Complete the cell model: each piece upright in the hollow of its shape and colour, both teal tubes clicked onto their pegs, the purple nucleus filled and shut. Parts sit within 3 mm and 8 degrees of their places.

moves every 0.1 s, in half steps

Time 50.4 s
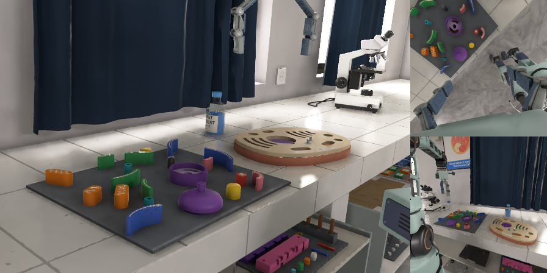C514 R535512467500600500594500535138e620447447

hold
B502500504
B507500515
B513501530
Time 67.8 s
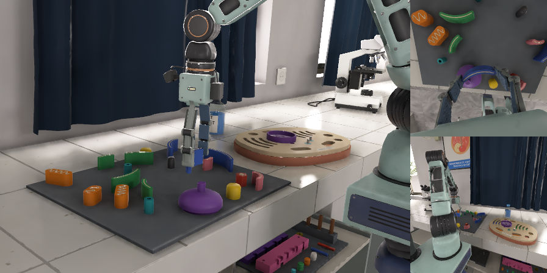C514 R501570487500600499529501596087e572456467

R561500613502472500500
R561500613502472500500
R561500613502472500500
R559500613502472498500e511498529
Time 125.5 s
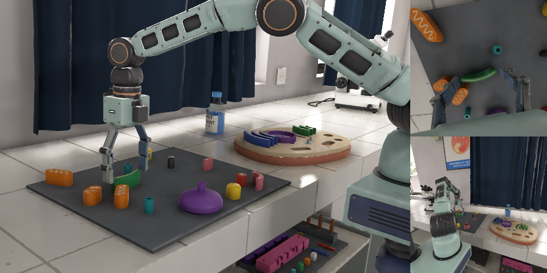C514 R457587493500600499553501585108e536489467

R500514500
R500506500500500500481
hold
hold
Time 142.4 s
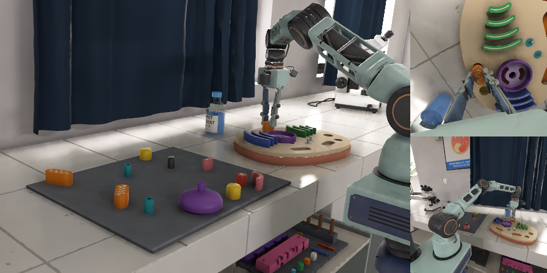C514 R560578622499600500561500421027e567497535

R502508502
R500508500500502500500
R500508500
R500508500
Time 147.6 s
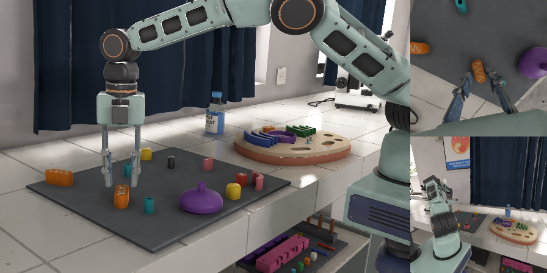C514 R459582471500600499599500512040e540487449

R500506500500500500500
hold
hold
hold
R502508500
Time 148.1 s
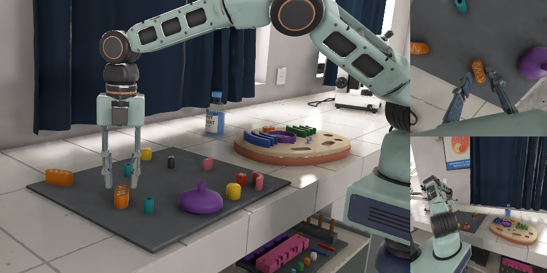C514 R459582471500600499599500512040e539488449

R502518500500498500500
R500524500
R500522500
R500514500
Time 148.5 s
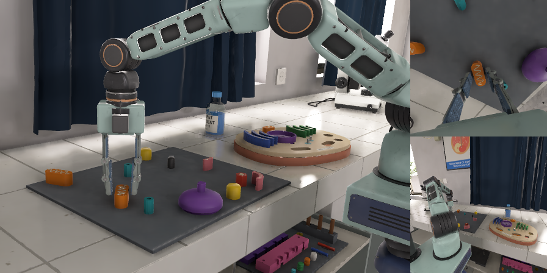C514 R459587471500600499599500513040e538489448

R500508500500500500481
hold
hold
hold
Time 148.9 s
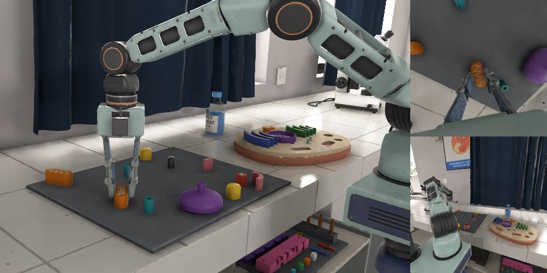C514 R459588471500600499599500513027e538490448

hold
hold
R500498500
R500488500500500500490
R502474502
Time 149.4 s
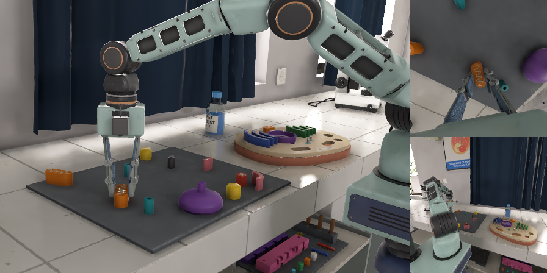C514 R459587471500600499599500513027e538489448

R513458509500496500500
R526448521500488500500
R546446539500478500500
R566452557500472500500
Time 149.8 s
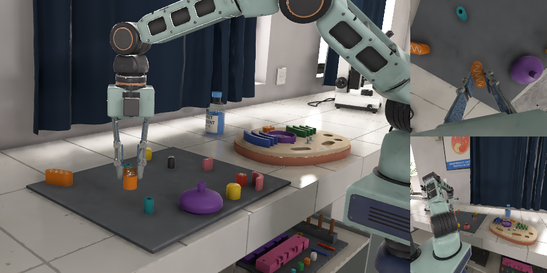C514 R465577476500600499598500522027e544481450

R579464569500466498500
R587476573500462498500
R589484576500462498500
R591488576500462498500e551454532
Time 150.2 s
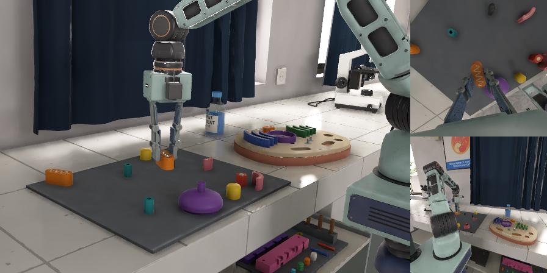C514 R483571491500600499588501547027e556467458

R590494578502460498500e547460531
R590498578502460498500e547464535
R590498578500460498500e546468537
R593500576500460498500
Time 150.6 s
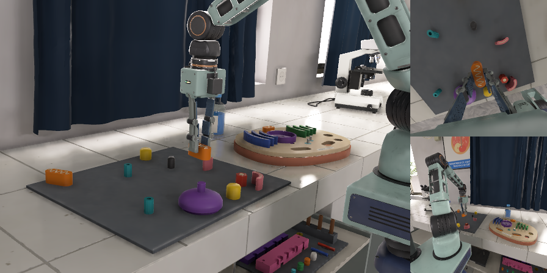C514 R503570508500600499570501572027e567458466

R593500576500460498500
R591498576500460498500
R590498578500460498500
R591500576502460498500
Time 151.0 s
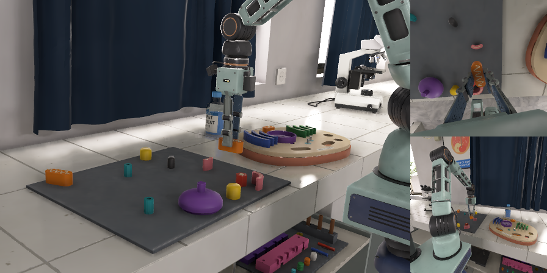C514 R523570524500600499545501589027e577454475

R591500576502460500500
R593500576500460500500
R591500576500460498500e519498526
R591500576502460498500e513500526
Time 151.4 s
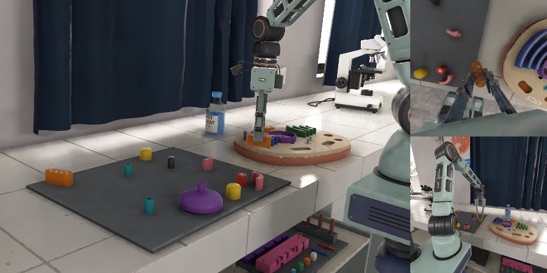C514 R543571541500600499516501599027e584452481

R589502576502460498500
R592504578500460498500
R591506576500460498500
R589510572502462500500
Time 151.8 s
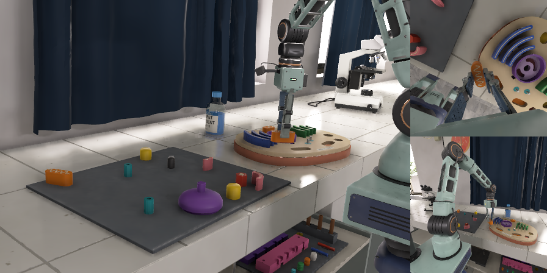C514 R563571558500600499486501599027e586453489

R576514560502466500500
R561516551502472498500
R540520536500482498500
R526522523500488500500
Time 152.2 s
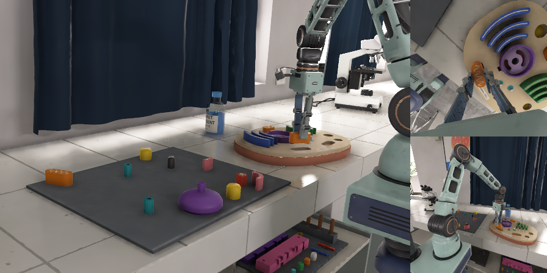C514 R577575569500600499467501594027e587455498

R513518511
R504512502
R500508498
hold
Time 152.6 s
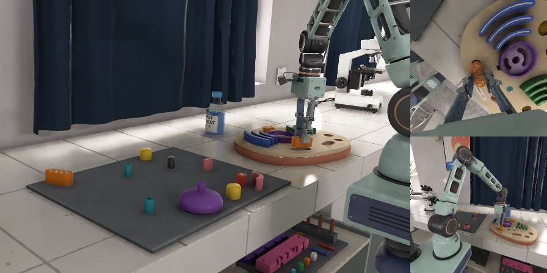C514 R578578570500600500464500593027e586456501

R500500500500498500500
hold
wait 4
R500500498
hold
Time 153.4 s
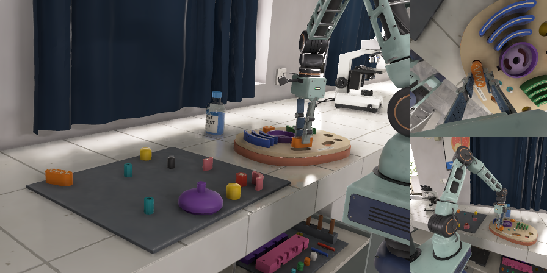C514 R578578570500600500463500593027e586456501

hold
hold
R498502500
R498506500500502500500
R498508500
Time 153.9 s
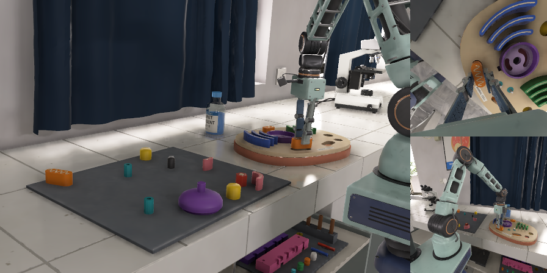C514 R578579570500600500464500593027e586456501

R500508500e490504501
R500508500
R500508500
R500510500
